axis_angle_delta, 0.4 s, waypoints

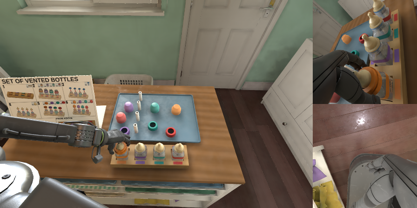R 181 -242 505, 47 68 -56, -40 -40 -83, 81, tips 13 -10 103, 18 89 104, 3 90 105, -11 90 102, -24 88 86. L 340 283 864, -2 1 -100, -86 51 3, 56, tips 13 -5 105, 20 -73 105, 6 -73 105, -9 -34 55, -18 -33 50. Base. Head 22 48. Camera 124 30 1468, 62 25 -74, 38 -93 0

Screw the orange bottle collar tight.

right position: 0.0 0.0 0.0; thumb: 0.0 0.0 0.0; index: 0.0 0.0 0.0
left position: 0.3 0.0 0.1; rotation: 0.01 -0.03 1.00 51.8; gripper: 5.5; thumb: 0.0 0.0 0.0; index: 0.0 0.0 0.0; middle: 0.0 0.0 0.0; ring: 0.0 0.0 0.0; little: 0.0 0.0 0.0
base: 0.0 0.0 0.0
head: 0.1 0.0
